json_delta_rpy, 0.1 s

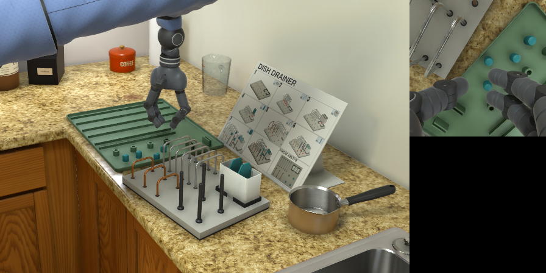R 742 -181 137, -3 2 -100, -28 96 3, 23, tips 0 -23 176, 15 22 178, -15 22 178. Base. Camera -488 -1189 839, 74 52 -43, 59 -81 4

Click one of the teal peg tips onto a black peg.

{"arm": {"position": {"x": 8.2, "y": 9.0, "z": -11.3}, "rotation": {"roll": 0.1, "pitch": -0.1, "yaw": -2.8}}}
